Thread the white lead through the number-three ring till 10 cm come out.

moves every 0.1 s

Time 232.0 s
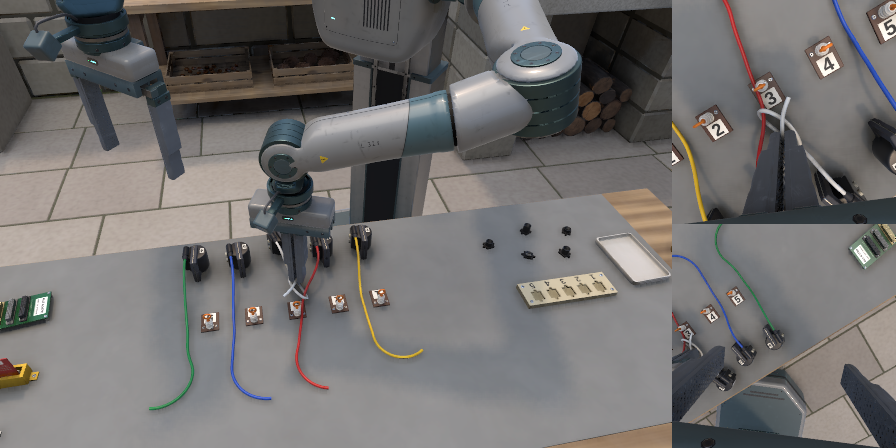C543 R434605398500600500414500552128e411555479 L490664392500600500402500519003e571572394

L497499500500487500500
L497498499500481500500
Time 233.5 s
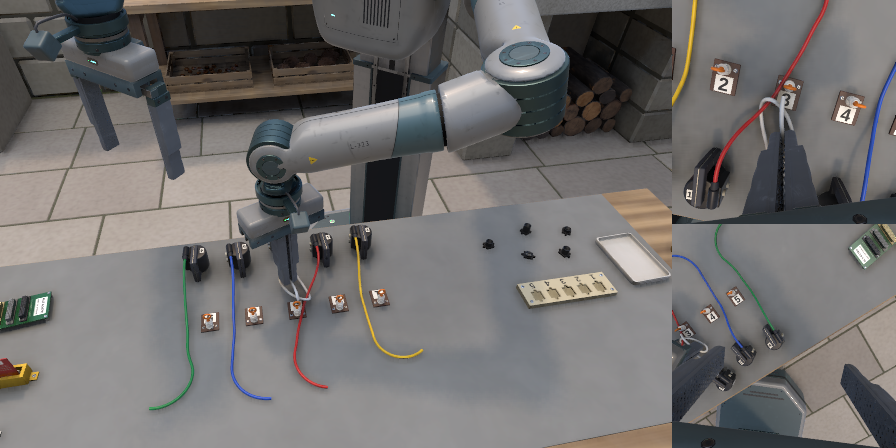C543 R434605399500600500414500552128e411555479 L486662390500600500416500446003e568572395

L500499500497500500500
L499500499494500499500
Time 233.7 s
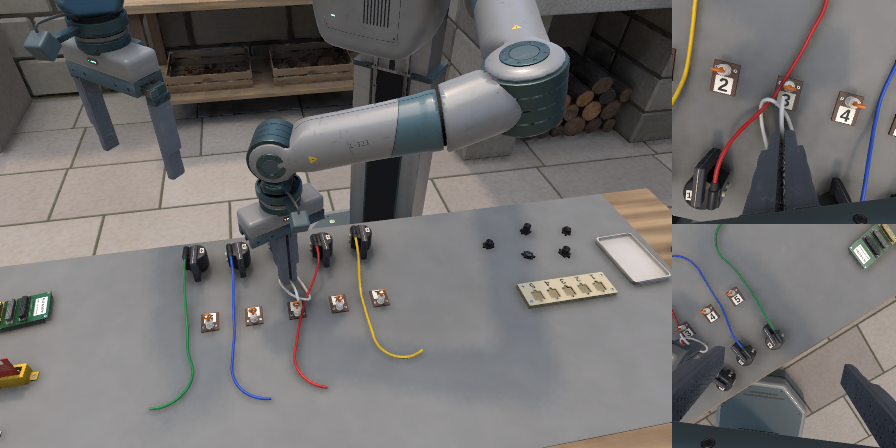C543 R434605399500600500414500552128e411555479 L486663390500600499416500446003e568572395

L499501498488500498500
L498501497485500497500
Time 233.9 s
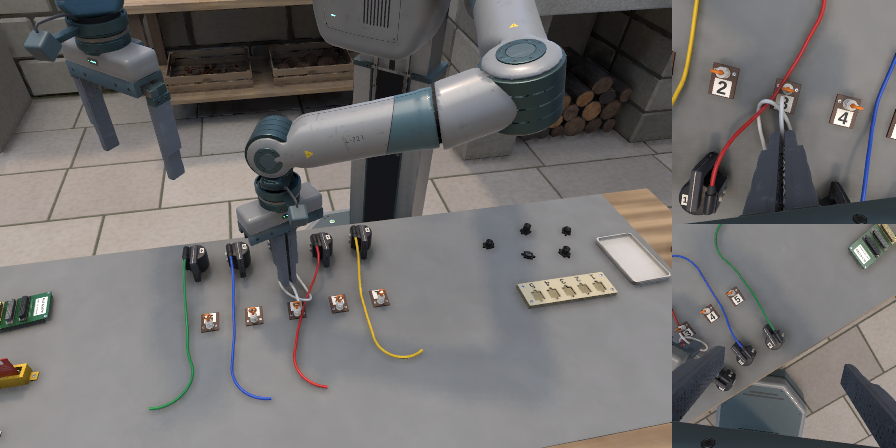C543 R434605398500600500414500552128e411555479 L485663389501600491416497446003e567572395

L498501498485500497500
L498500499488500498500
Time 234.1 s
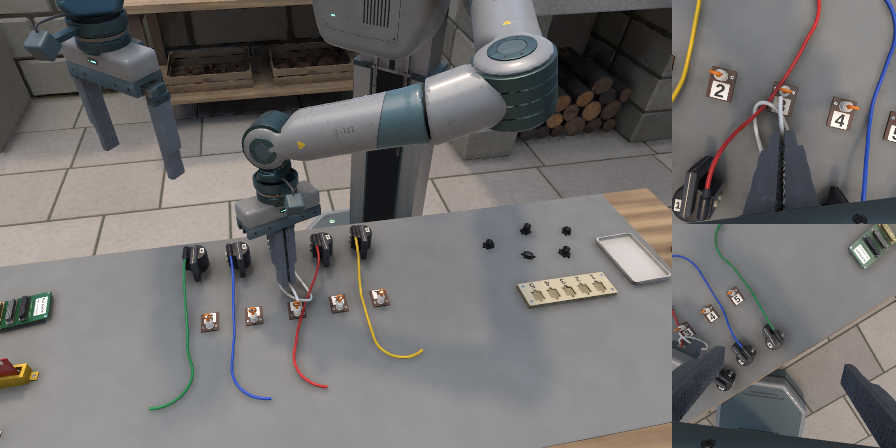C543 R434605399500600500414500552128e411555479 L485663389503598482416493446003e564571395

hold
hold
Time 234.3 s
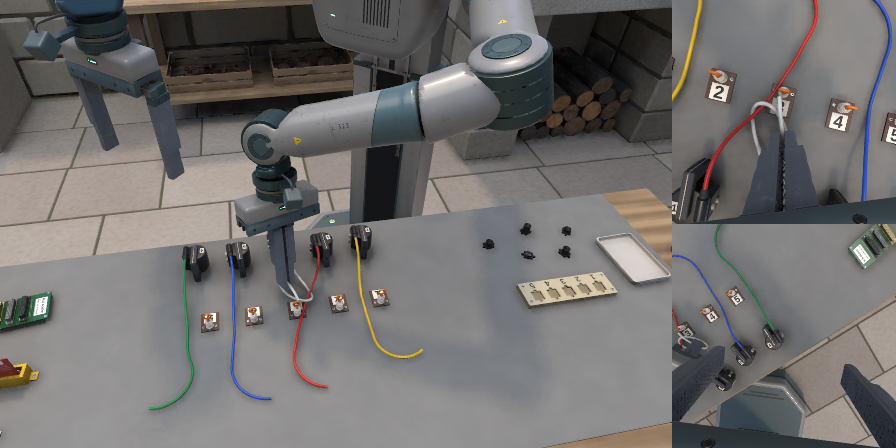C543 R434605399500600500414500552128e411555479 L485663389504598479416491446003e563570395

hold
hold
L500499501499502500500
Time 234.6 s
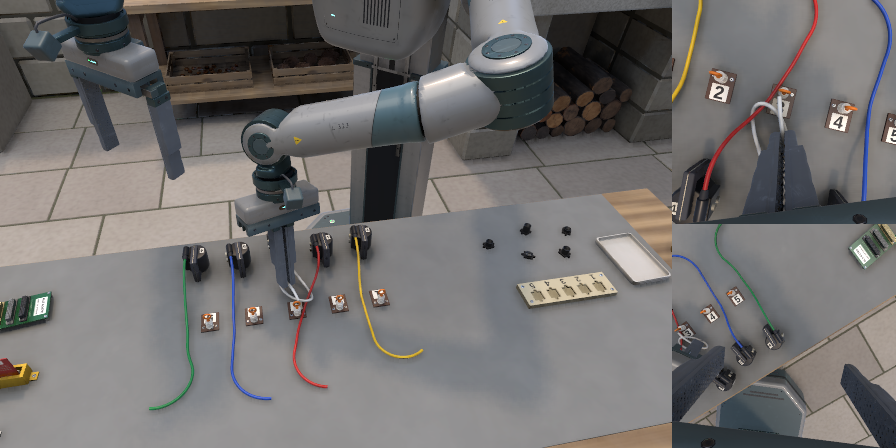C543 R434605399500600500414500552128e411555479 L485663389504598479416491446003e563570395

L500499501498504499500
L501499500497507499500
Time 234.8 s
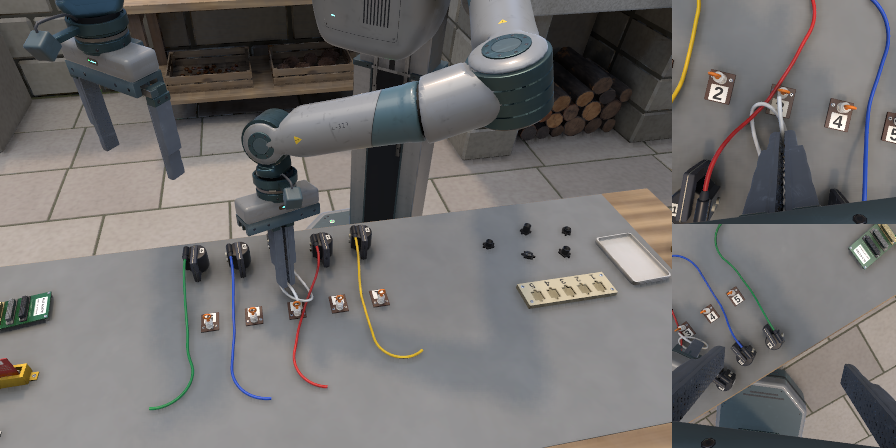C543 R434605399500600500414500552128e411555479 L485663388503597478415491448003e563570395

L501499500496509499500
L501499500497508499500
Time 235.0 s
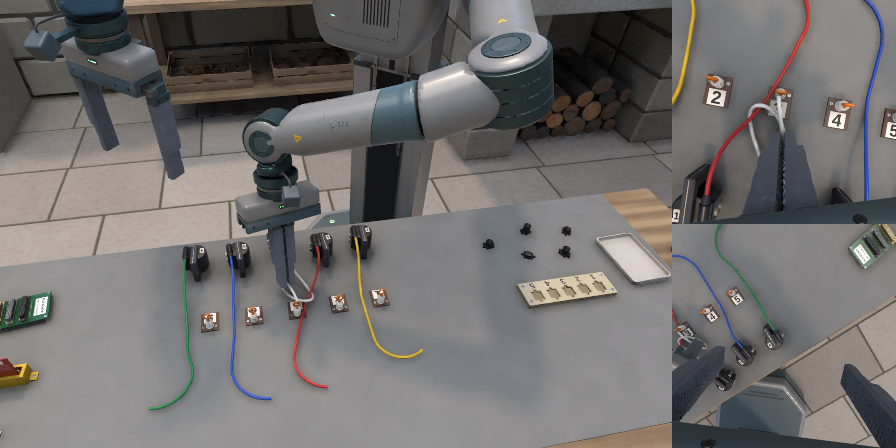C543 R434605399500600500414500552128e411555479 L485663388503597475412491453003e563570395

L501500499498505499500
L502500498499503499500
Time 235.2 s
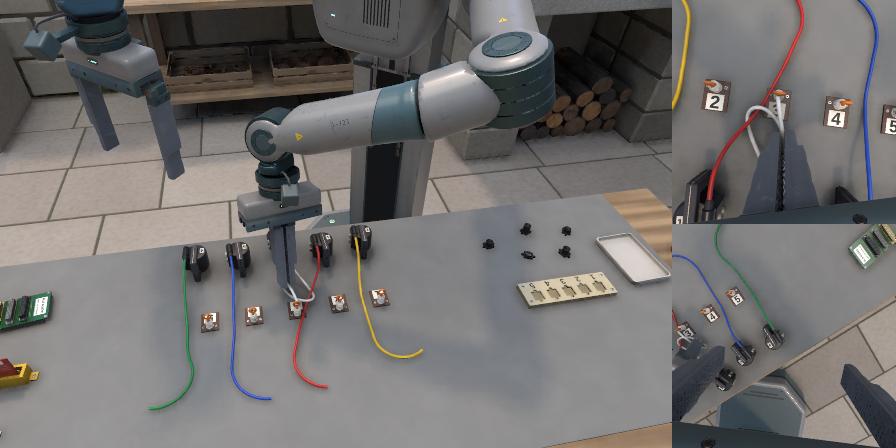C543 R434605399500600500414500552128e411555479 L485663388502596474411490456003e563570395

L502500497
L502500496
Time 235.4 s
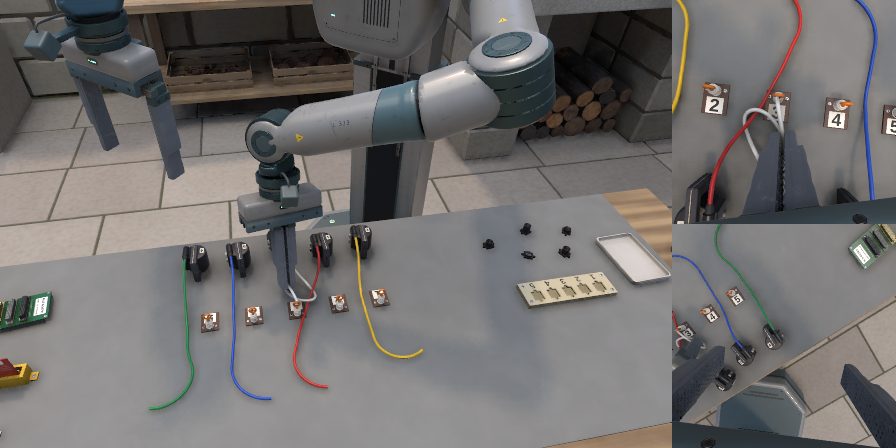C543 R434605399500600500414500552128e411555479 L485664387503596473410491458003e563570395

L503500495
L504501493501501501500
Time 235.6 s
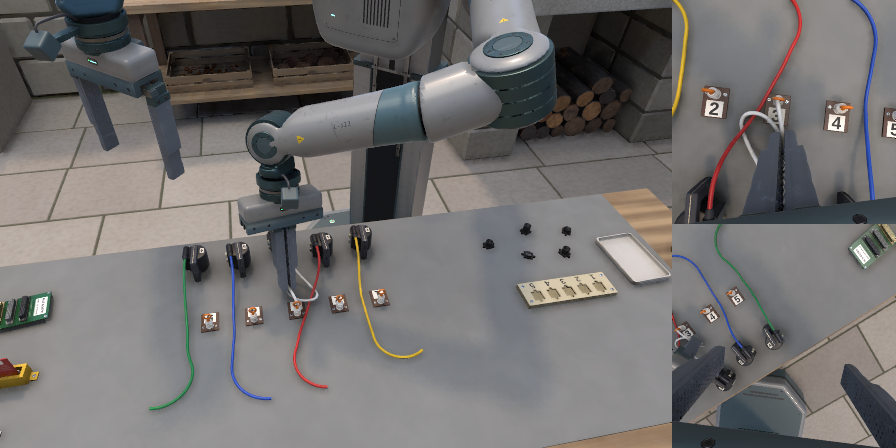C543 R434605399500600500414500552128e411555479 L486664386503596473410491458003e563570395

L505501491502503501500
L506500489503504501500
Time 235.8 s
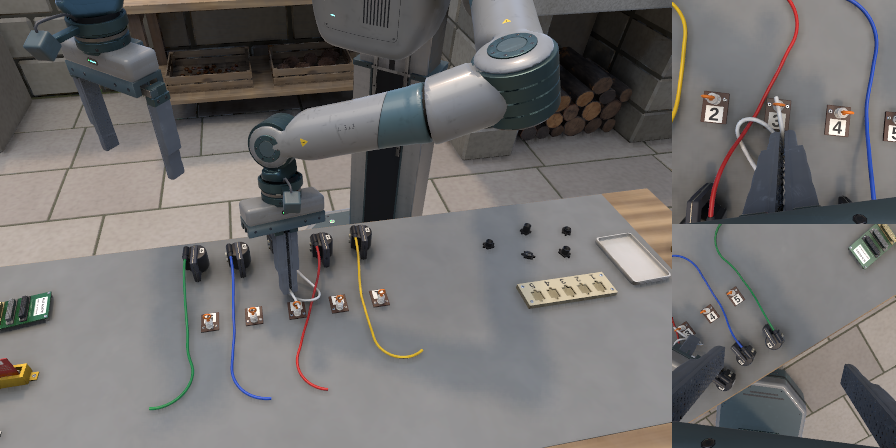C543 R434605399500600500414500552128e411555479 L486664385502597475409491459003e565570395

L507499488503504501500
L507499488503503501500
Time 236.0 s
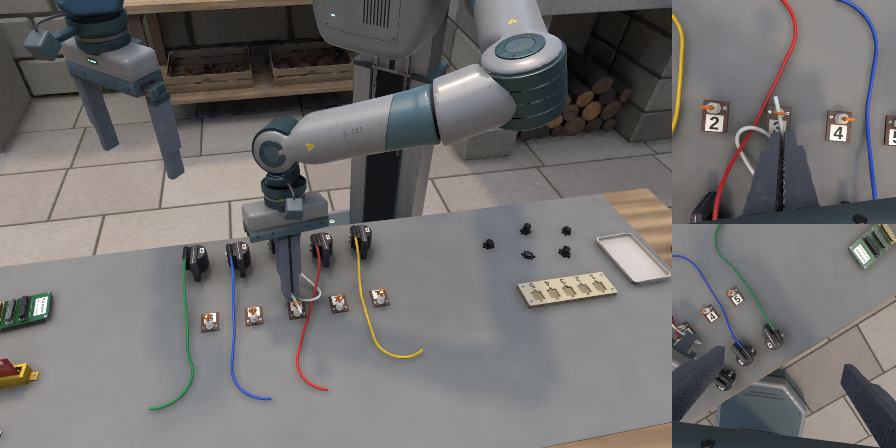C543 R434605399500600500414500552128e411555479 L487664383500597477408491461003e567570395

L505499490503503501500
L504499494502502500500
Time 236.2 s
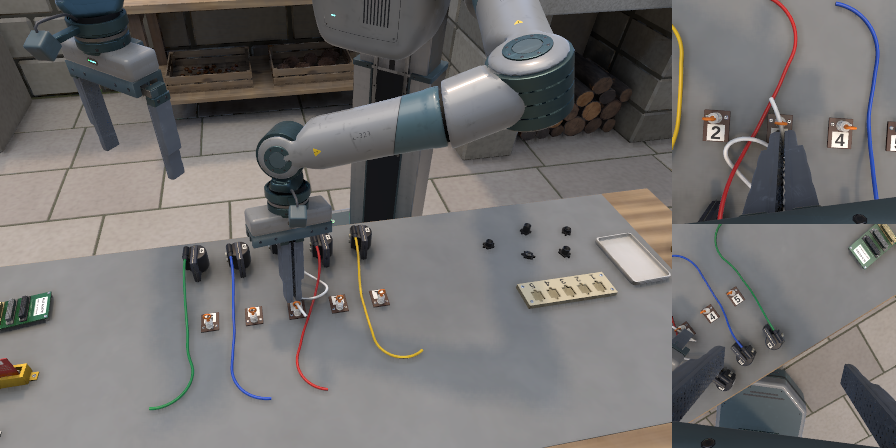C543 R434605399500600500414500552128e411555479 L488664380499598479408491462003e569570395

hold
hold
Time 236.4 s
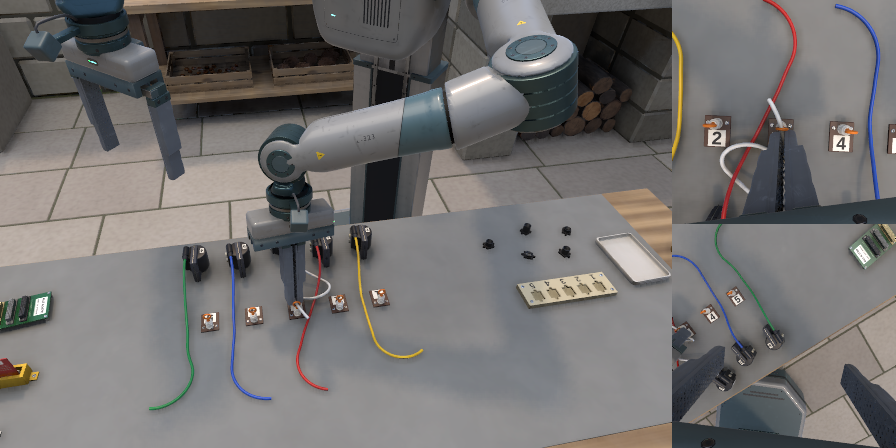C543 R434605398500600500414500552128e411555479 L489664380499598480407492463003e570570395

hold
L500498501500500500533
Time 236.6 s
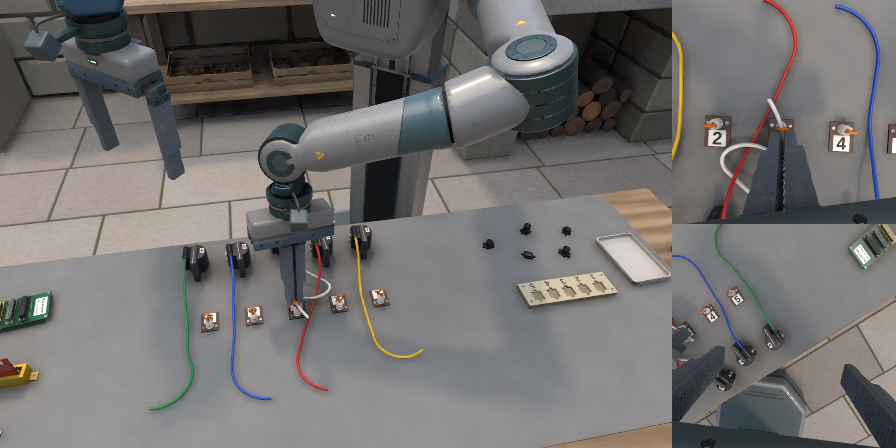C543 R434605399500600500414500552128e411555479 L489664380499598480407492463003e570570395

hold
L500499501
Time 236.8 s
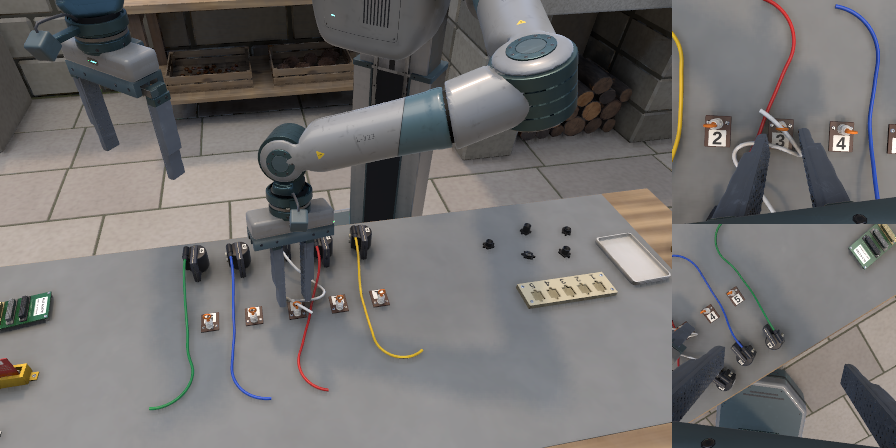C543 R434605399500600500414500552128e411555479 L489664380499598480407492463036e570570395

hold
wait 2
L501499500502499500500
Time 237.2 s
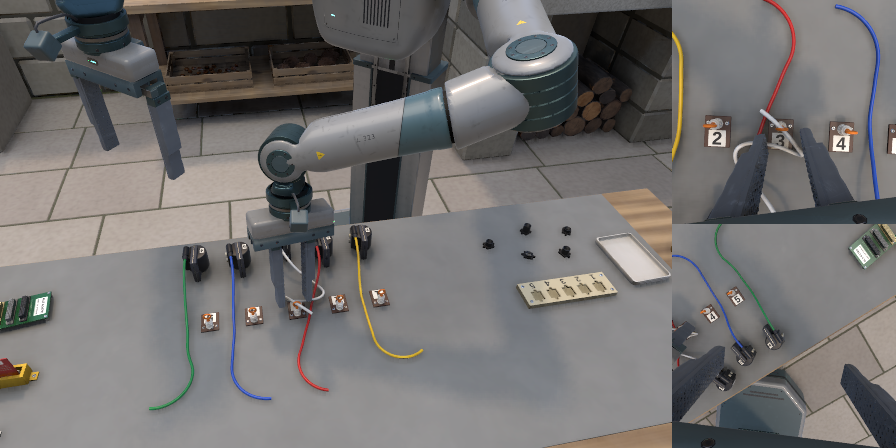C543 R434605399500600500414500552128e411555479 L489664380499598480407492463036e570570395

L503499497504498499500
L506499493509495499500
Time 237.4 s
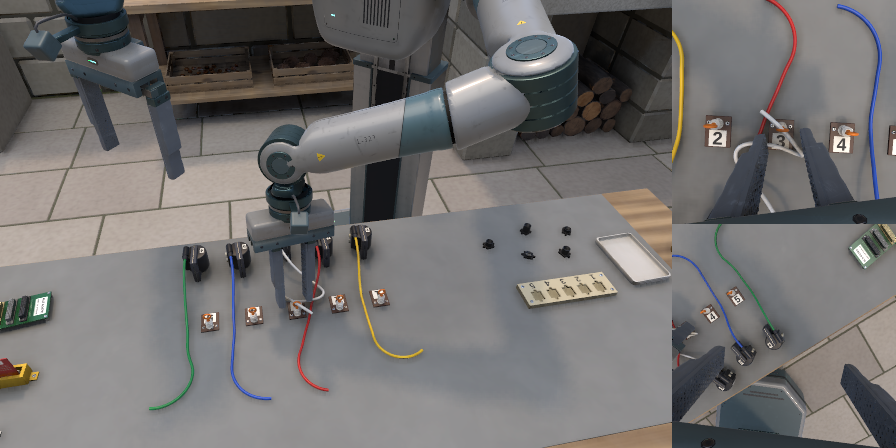C543 R434605399500600500414500552128e411555479 L489664379500598482408493462036e570570395

L509500491512492499500e497503500
L511501490512486500500
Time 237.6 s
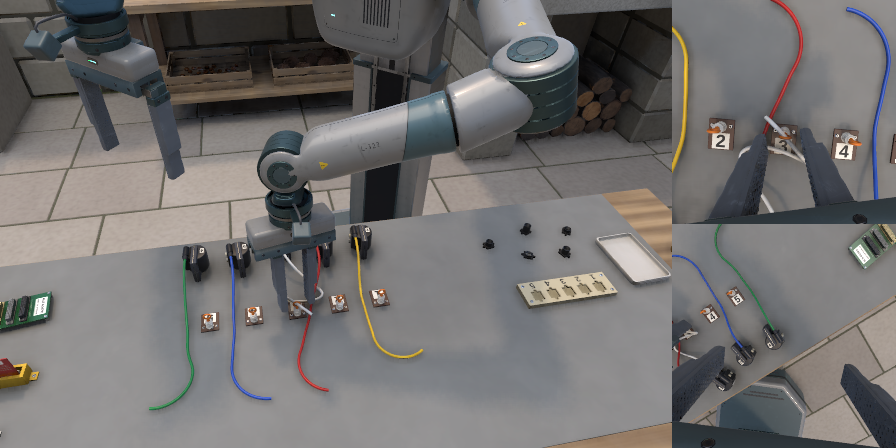C543 R434605399500600500414500552128e411555479 L491664377501599489409497458036e570571395

L511501491509481501500
L509502493506479502500
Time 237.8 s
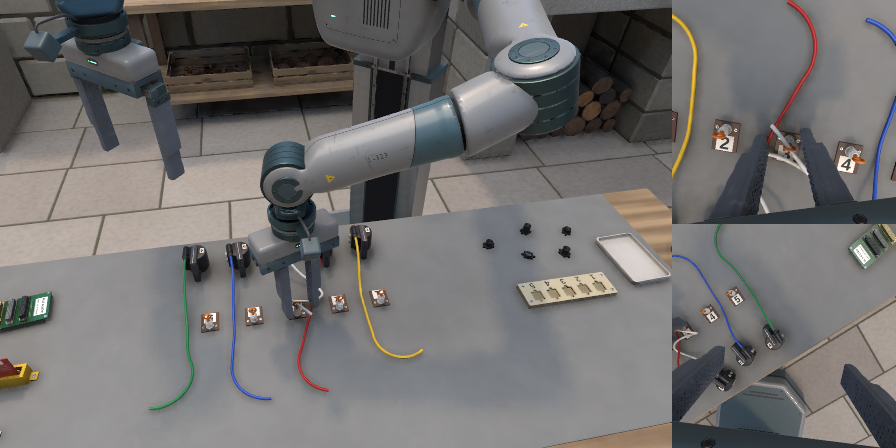C543 R434605398500600500414500552128e411555479 L492665375502600495414499448036e571571394

L508502494504480502500
L506502496502484502500
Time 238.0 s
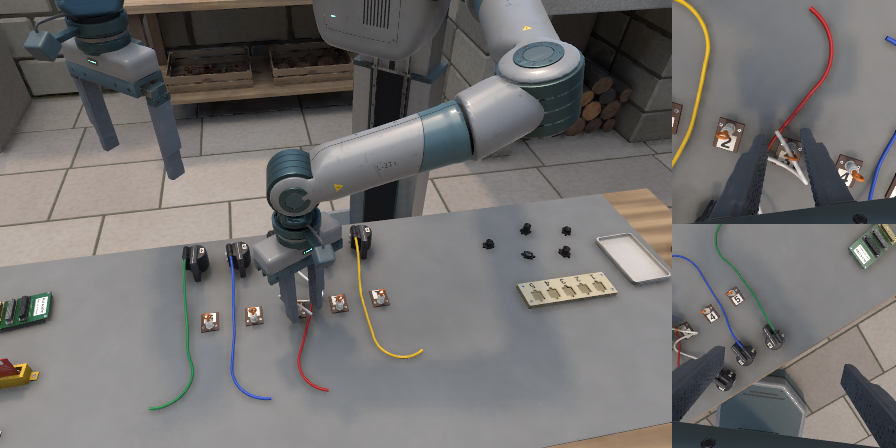C543 R434605399500600500414500552128e411555479 L494665374501600499422500438036e573572394

L504501498501489501500
hold
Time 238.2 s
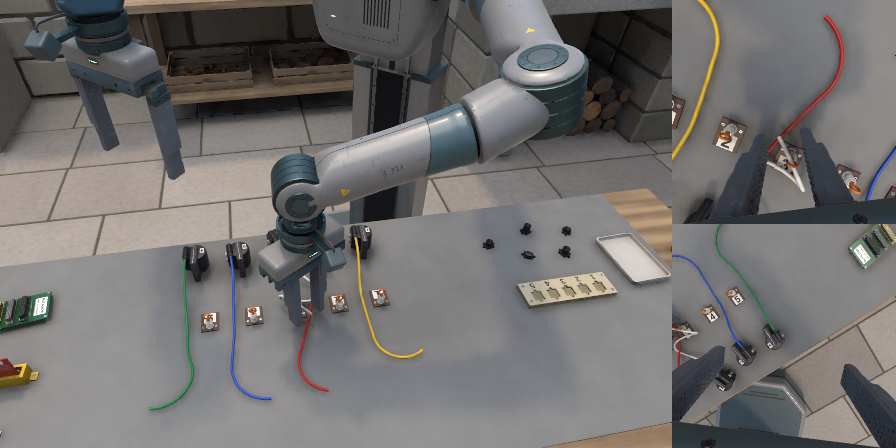C543 R434605399500600500414500552128e411555479 L495666373500600500427500432036e574573394

L501499501500498500464
hold
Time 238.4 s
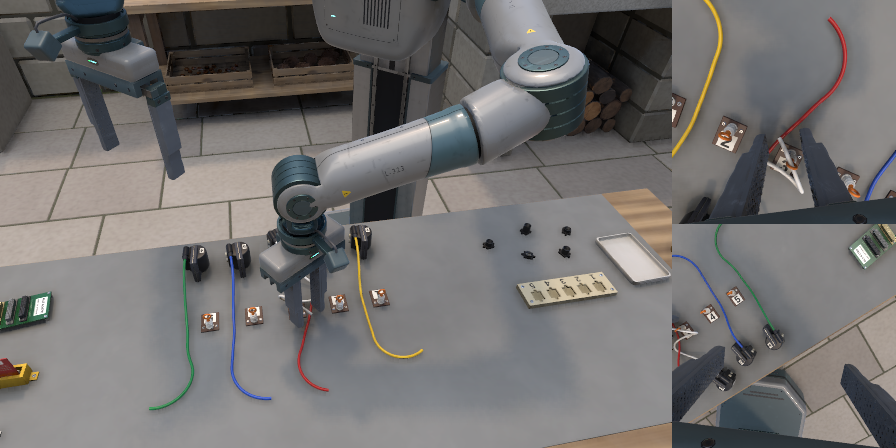C543 R434605398500600500414500552128e411555479 L495666373500600500428500430022e574573394

hold
hold
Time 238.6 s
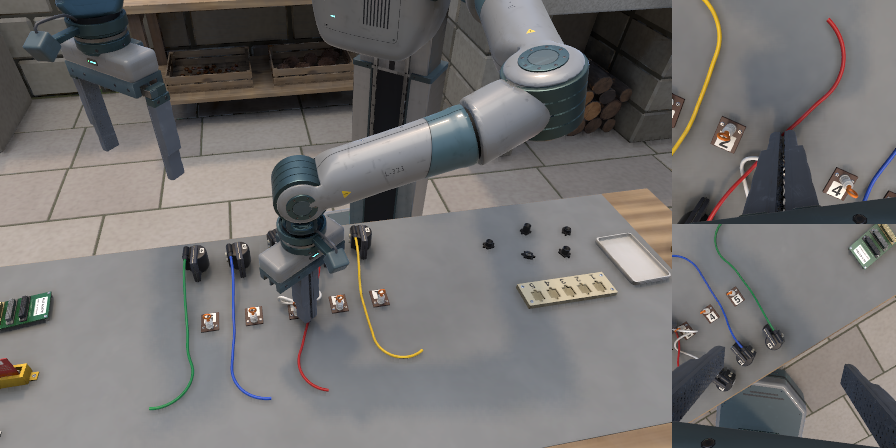C543 R434605398500600500414500552128e411555479 L495666373500600500429500430003e574573394

L501499503
hold
hold
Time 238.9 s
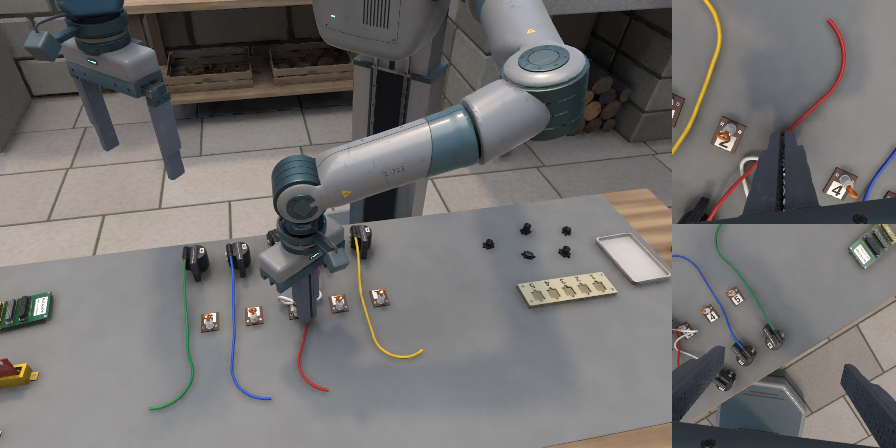C543 R434605398500600500414500552128e411555479 L495666373500600499429500430003e574573394

L501499501500503500500
L501499498500506500500
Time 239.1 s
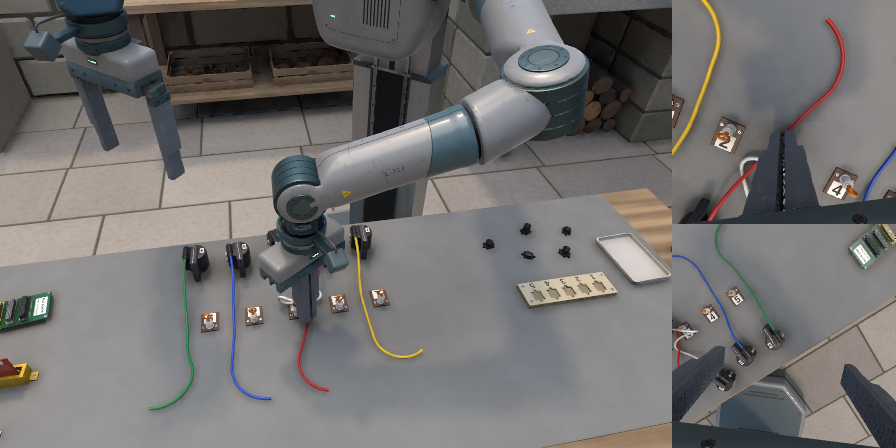C543 R434605398500600500414500552128e411555479 L495666373500600499427499431003e574573394

L501498494500512500500
L501498489500518500500
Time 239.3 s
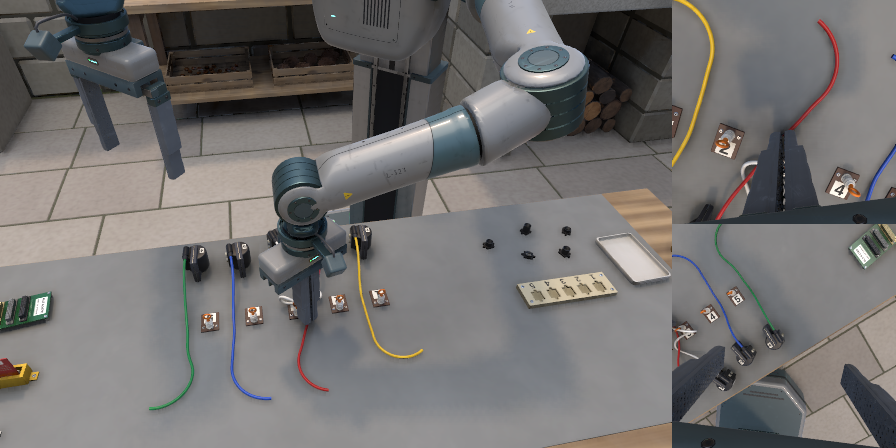C543 R434605399500600500414500552128e411555479 L495666371500600500422500437003e574573394

L499498485500523500500
L498498482500525500500e488501501
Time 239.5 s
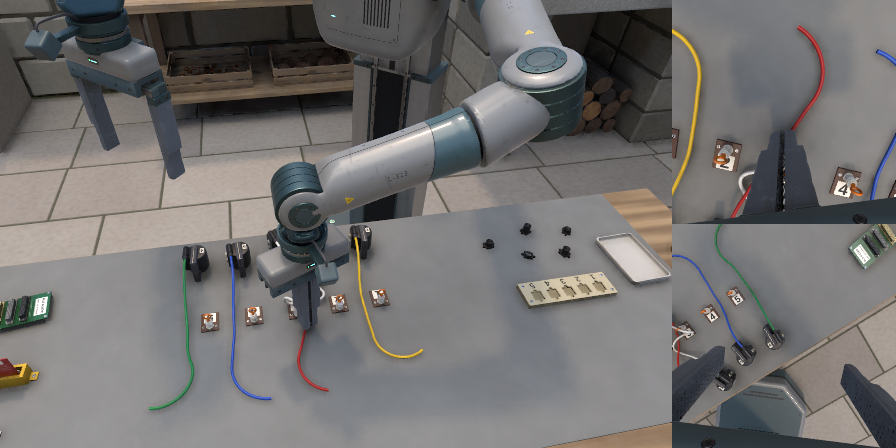C543 R434605399500600500414500552128e411555479 L495666369500600500414500449003e573574395

L497498482500524500500e486501501
L496499482499522500500e484502501
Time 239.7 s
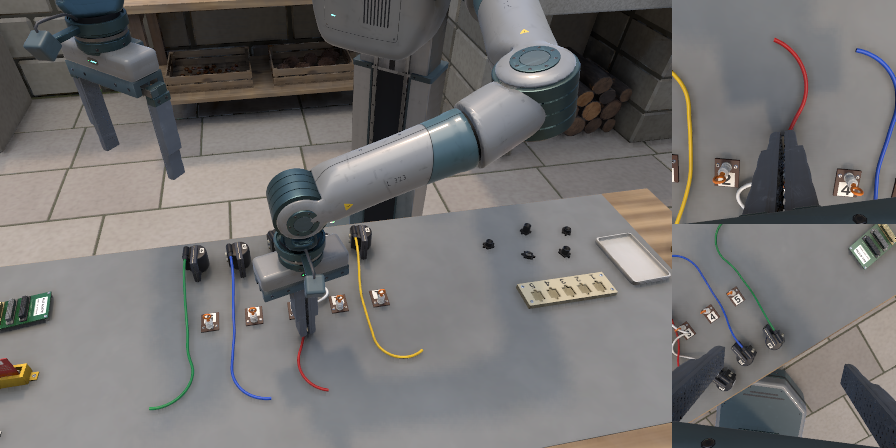C543 R434605398500600500414500552128e411555479 L494666365500600501407500462003e571574395

L495500482499520500500
L494500481499518500500
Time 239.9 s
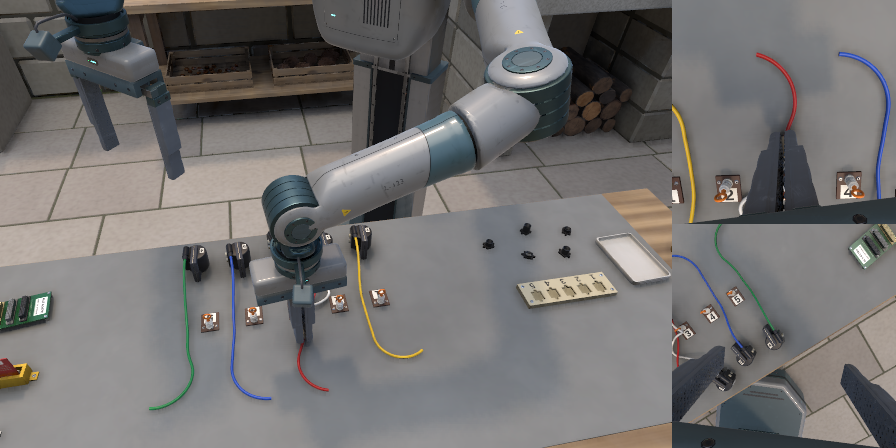C543 R434605399500600500414500552128e411555479 L493666362500600500403500474003e569574395

L493501480500518500500
L493502480500517500500
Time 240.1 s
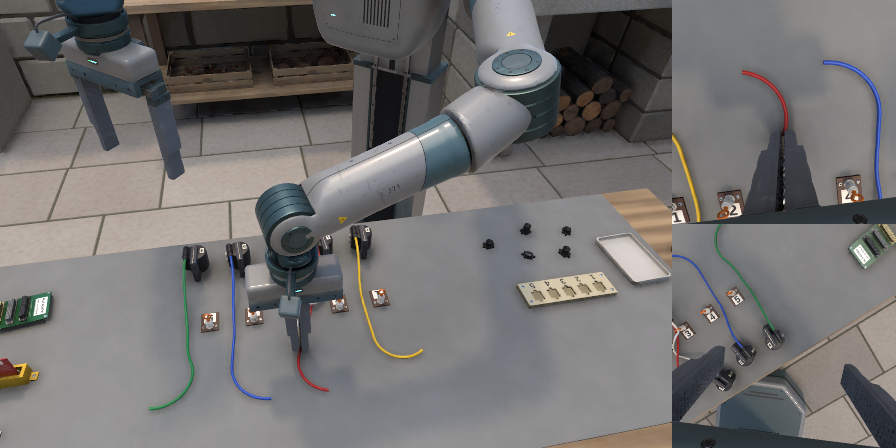C543 R434605399500600500414500552128e411555479 L492666358500600501401500484003e566575395

L492503481499517500500
L492502481499516500500
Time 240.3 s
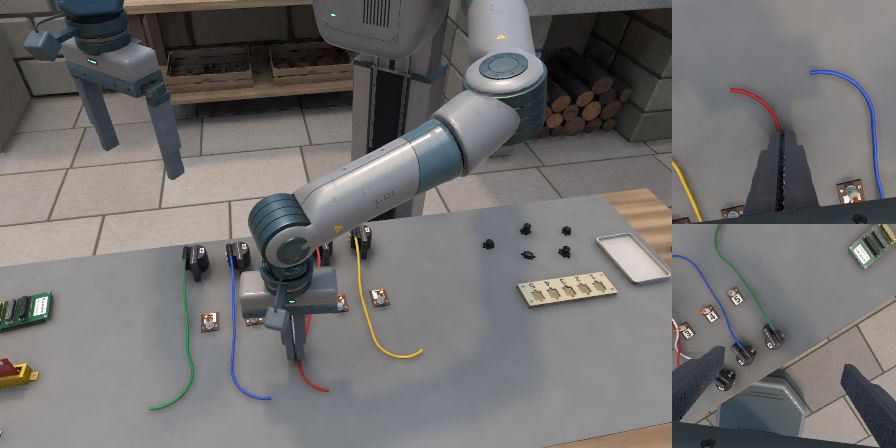C543 R434605399500600500414500552128e411555479 L491667354500600501400500495003e563576396

L493501484499514500500
L496501489499510500500
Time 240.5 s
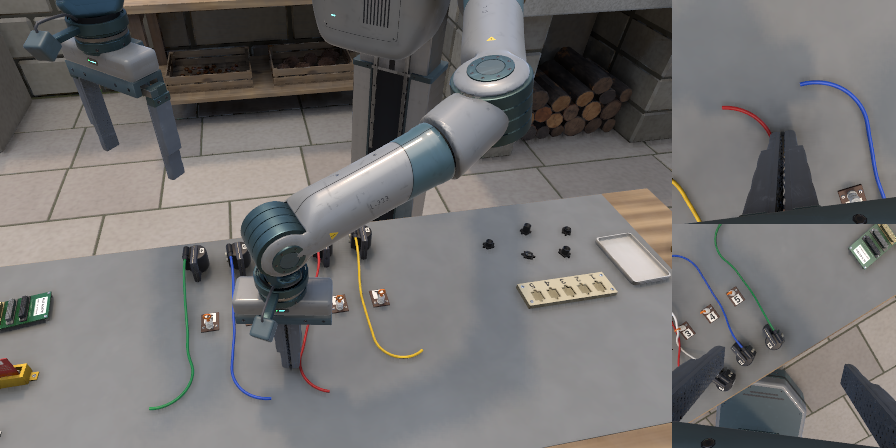C543 R434605398500600500414500552128e411555479 L489667351500600501400500503003e559578397

L498501495499506500500
hold
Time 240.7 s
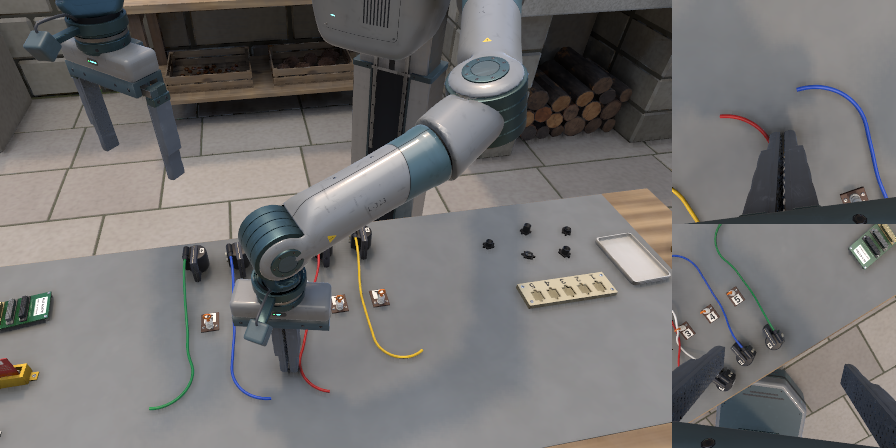C543 R434605398500600500414500552128e411555479 L489668350500600500400500506003e557578397

L500499500
hold
hold
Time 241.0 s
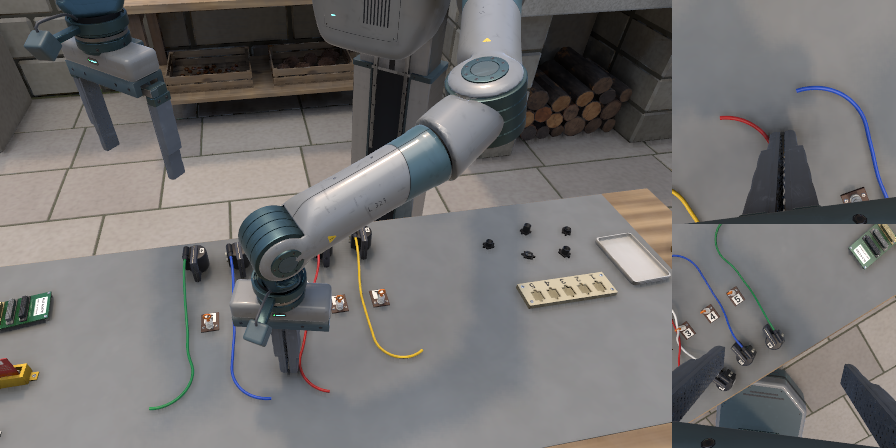C543 R434605399500600500414500552128e411555479 L489668350500600500400500507003e557578397

L500499502500500500537
hold
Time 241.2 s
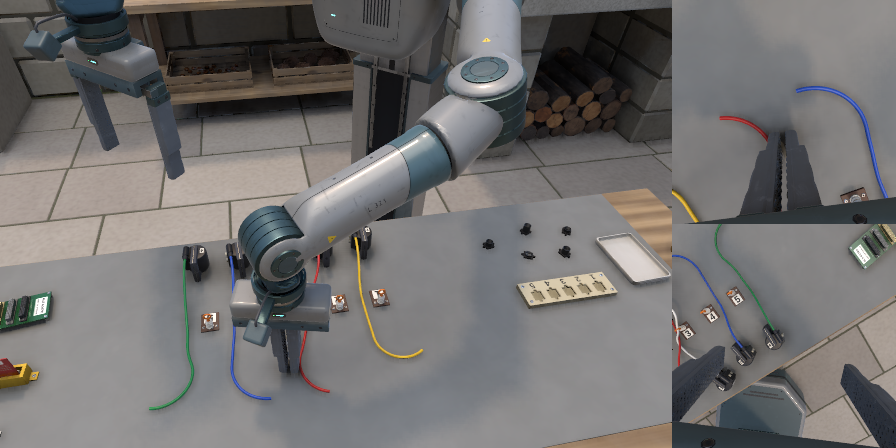C543 R434605399500600500414500552128e411555479 L489668350500600500400500507021e557578397

hold
hold
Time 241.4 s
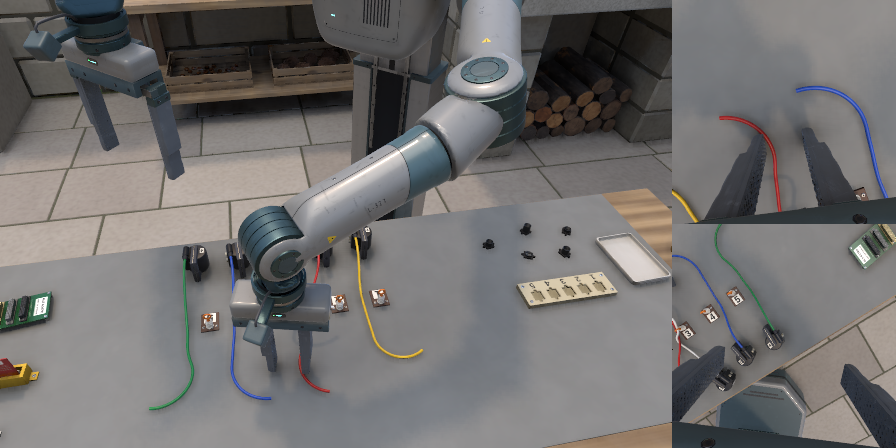C543 R434605398500600500414500552128e411555479 L489668350500600500400500507040e557578397

L500497501
L500492501
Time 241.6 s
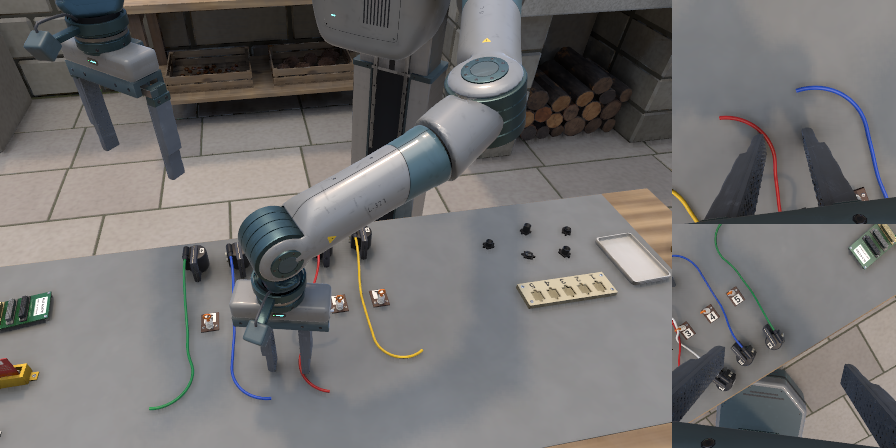C543 R434605399500600500414500552128e411555479 L489668350500600500400500507040e557578397

L501485501499498500500
L504481499499491500500
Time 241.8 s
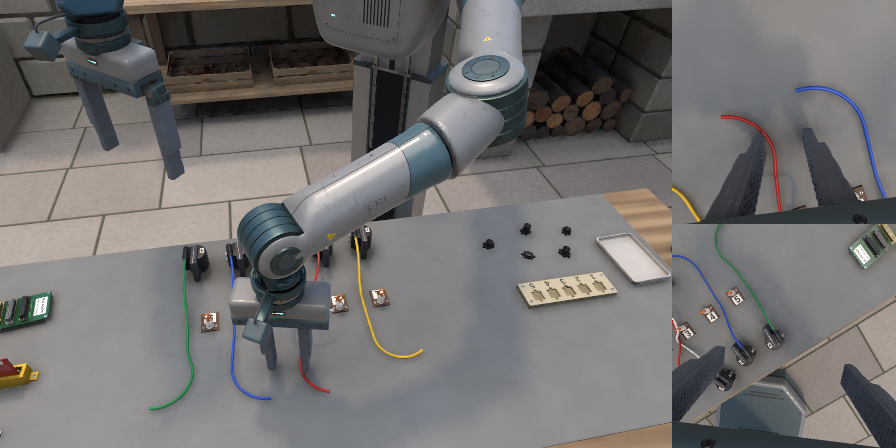C543 R434605398500600500414500552128e411555479 L489666350500600500400500506040e558577397

L508480496500482500500e502490499
L511484493500470500500e501493499
